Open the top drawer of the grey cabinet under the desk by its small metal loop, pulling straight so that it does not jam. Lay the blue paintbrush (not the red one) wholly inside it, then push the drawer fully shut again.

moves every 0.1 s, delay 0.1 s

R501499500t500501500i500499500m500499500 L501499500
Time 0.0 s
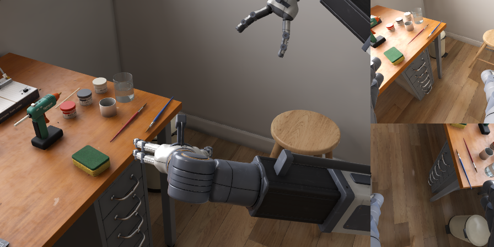C536 R554639543443573462424470557126t500425646i512574647m488574647e602603547 L490639420485549586599515509126t500575645i512426647m488426647e523616369

Rt500498498i500496500m500496500
Rt500512504i500486504m500486504
Rt500526508i500485504m500485504
Rt500526507i500486503m500486503
Rt500526505i500491501m500491501
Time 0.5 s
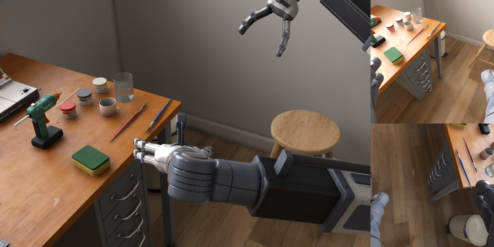C536 R554639543443573462424470557101t500442651i512560650m488560650e602603547 L490639420485549586599514509126t500575645i512426647m488426647e523616369

Rt500527502i500493500m500493500
Rt500526499i500494499m500494499
Rt500523497i500494499m500494499
Rt500518496i500494499m500494499
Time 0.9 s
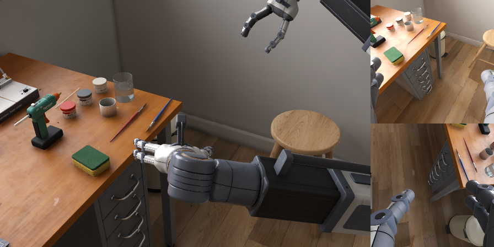C536 R554639543443573462424470557064t500470654i512551650m488551650e602603547 L490639420485549586599514509126t500575645i512426647m488426647e523616369

Rt500516494i500494499m500494499
Rt500513493i500494498m500494498
Rt500511492i500494498m500494498
Rt500509493i500494498m500494498
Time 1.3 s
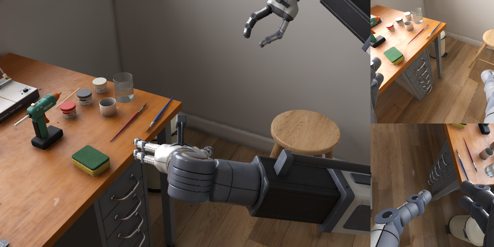C536 R554639543443573462424470557035t500492647i512544649m488544649e602603547 L490639420485549586599514509126t500575645i512426647m488426647e523616369

Rt500506495
R501498499
hold
R501498499
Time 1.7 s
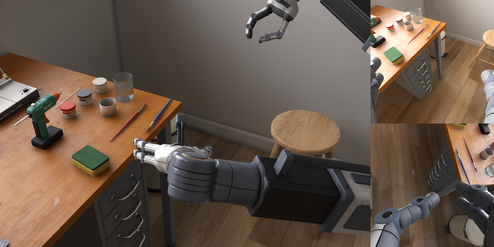C536 R554639543443573462424470557020t500501640i512538647m488538647e602603547 L490639420485549586599514509126t500575645i512426647m488426647e523616369

hold
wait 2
R501503500e500504500 L501503499e500504500
R501510500e500512500 L501510499e500512500
R501518500e500520500 L500518500e500520500
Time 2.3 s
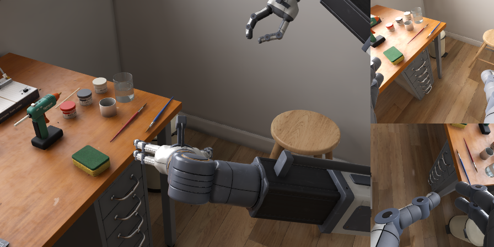C536 R554640543443573462423470557020t500501640i512538647m488538647e602603547 L490640420485549586599514509126t500575645i512426647m488426647e523617369

R501524499e500525500 L500524500e500525500
R501526499e500526499 L501526500e500527501
R500523500e500524500 L501523499e501524500
R500521500e500522500 L501521499e500522500
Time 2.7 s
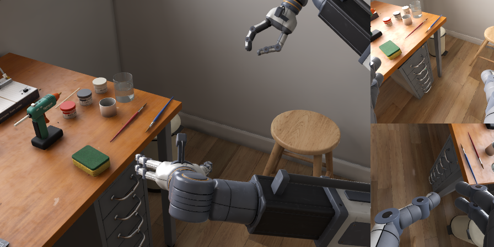C536 R554651543443573462423470557020t500501640i512538647m488538647e602613547 L490651420485549586599514509126t500575645i512426647m488426647e523627369

R501520500e500522500 L501520500e500522500
R501521499e500522500 L501521500e500523500
R501517500e500519500 L500518500e500519500
R501518500e500519500 L500518499e500519500
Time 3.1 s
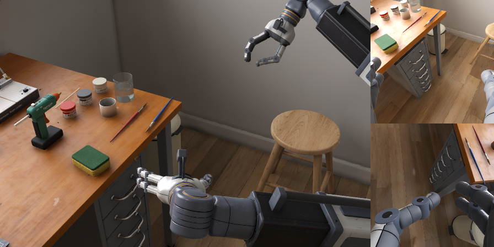C536 R554660543443573462424470557020t500501640i512538647m488538647e602622547 L490660420485549586599514509126t500575645i512426647m488426647e523636369

R501517500e500519500 L501517500e500519500
R500512499e500514500 L501511500e500514500
L501504500
hold
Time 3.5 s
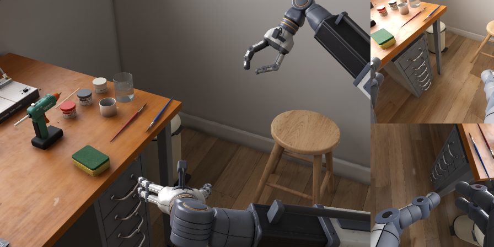C536 R554666543443573462424470557020t500501640i512538647m488538647e602630547 L490666420485549586599514509126t500575645i512426647m488426647e523643369

R501499500
hold
hold
L499505505498501502500t500495500i500505500m500505500
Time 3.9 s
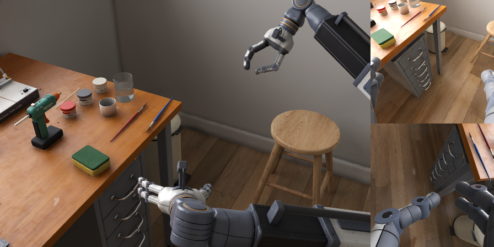C536 R554666543443573462424470557020t500501640i512538647m488538647e602630547 L490666420485549586599514509126t500575645i512426647m488426647e523644369

L497512511496503504500t500488500i500512500m500512500
L494523521493505508500t500488500i500512500m500512500
L491532528490507511500t500490500i500511500m500511500
L489537532488508512500t500493500i500511500m500511500
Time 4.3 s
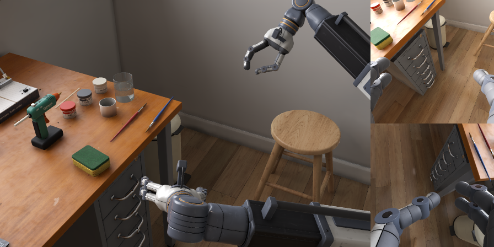C536 R554666543443573462424470557020t500501640i512538647m488538647e602630547 L487676428485556582597525500105t500562646i512440647m488440647e521648378

L489538533488508513500t500495500i500511500m500511500
L489538533488508513500t500495500i500511500m500511500
L490538533488508513500t500494500i500511500m500511500
L489538533488508513500t500492500i500511500m500511500
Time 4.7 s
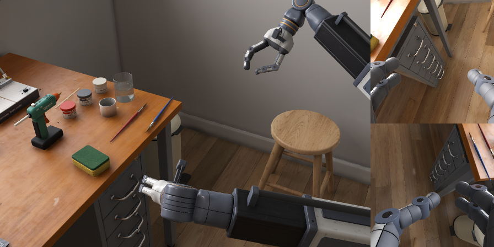C536 R554666543443573462424470557020t500501640i512538647m488538647e602630547 L483691440484565574591539485087t500556646i512452647m488452647e518654390

L489538534488508513500t500491500i500511500m500511500
L488539535489507513500t500491500i500512500m500512500
L488539536491506514500t500491500i500512500m500512500
L487538536493504514500t500492500i500512500m500512500
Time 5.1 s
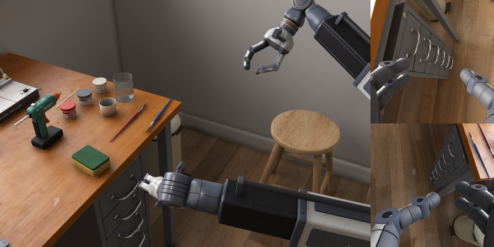C536 R554666543443573462424470557020t500501640i512538647m488538647e602630547 L478708455479573565579552468063t500545646i512465647m488465647e515664406

L485537537496502514500t500491500i500506500m500506500
L483537538499500513500t500489500i500505500m500505500
L483536538501498513500t500488500
L483535537502497513500t500497499i500503499m500503499
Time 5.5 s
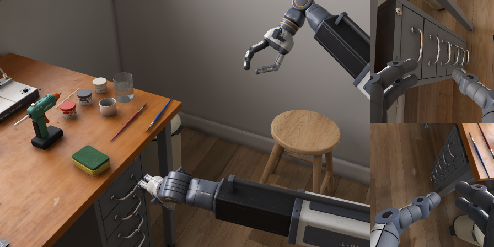C536 R554666543443573462424470557020t500501640i512538647m488538647e602630547 L471725471466571562567565463042t500534646i512474647m488474647e515678422

L483532535503497512500t500489496i500510497m500510497
L486525527503498509500t500496499i500503499m500503499
L491516517503498506500t500488497i500507498m500507498
L497506507502499504500t500500501i500496501m500496501
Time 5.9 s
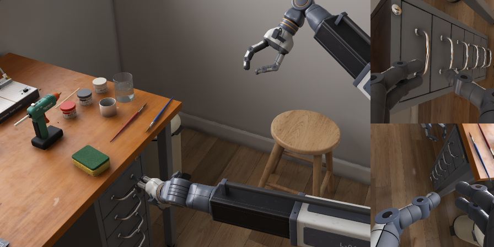C536 R554667543443573462424470557020t500501640i512538647m488538647e602630547 L464737484454562563558575468027t500525644i512480645m488480645e515694434

L500500502t500502502
Lt500504502
hold
hold
hold
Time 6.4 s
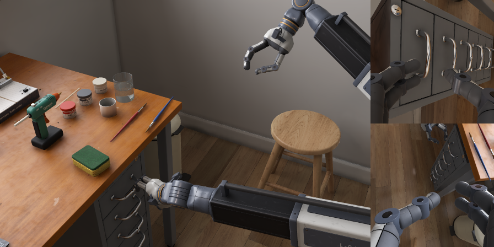C536 R554667543443573462424470557020t500501640i512538647m488538647e602630547 L464738486452561564556577469031t500525645i512477646m488477646e515697435

L500498499
L500497499
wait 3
L497502503
L492506508
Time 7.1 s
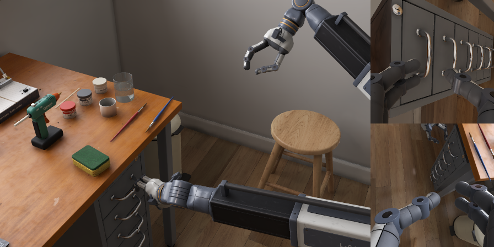C536 R554667543443573462424470557020t500501640i512538647m488538647e602630547 L463738486452561564556577469031t500525645i512477646m488477646e515697435

L485513516
L480517522
L479518523
L482515520
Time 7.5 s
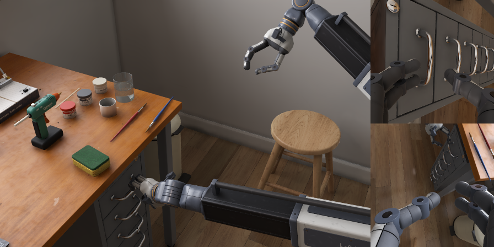C536 R554667543443573462424470557020t500501640i512538647m488538647e602630547 L458743492452561564556577469031t500525645i512477646m488477646e509701441

L487512515500499500500
L491511512
L493509509500500500500
L494506507
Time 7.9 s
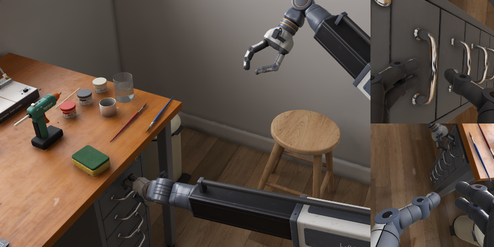C536 R554667543443573462424470557020t500501640i512538647m488538647e602630547 L452749499452561563556577469031t500525645i512477646m488477646e502707448

L496502504
hold
hold
hold
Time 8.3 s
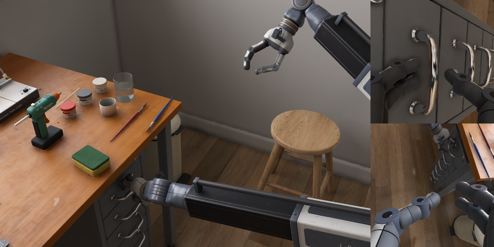C536 R554667543443573462424470557020t500501640i512538647m488538647e602630547 L450752501452561563556577469031t500525645i512477646m488477646e500709450

R499499499 Lt500495500i500504500m500504500
R497500499501500500500
R494501498502500500500 Lt500495500
R491502497503500500500 Lt500495500i500504500m500504500
R486503497505501500500 Lt500495500
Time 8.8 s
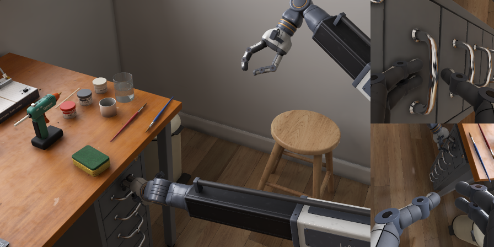C536 R552667543443574463423469557020t500501640i512538647m488538647e601630546 L450752501452561563556577469022t500519645i512480646m488480646e500709450

R482505496506501500500 Lt500495500i500504500m500504500
R479506495506501499500 Lt500495500i500504500m500504500
R478506495506501499500 Lt500495500i500504500m500504500
R477506495507501500500 Lt500495500i500504500m500504500
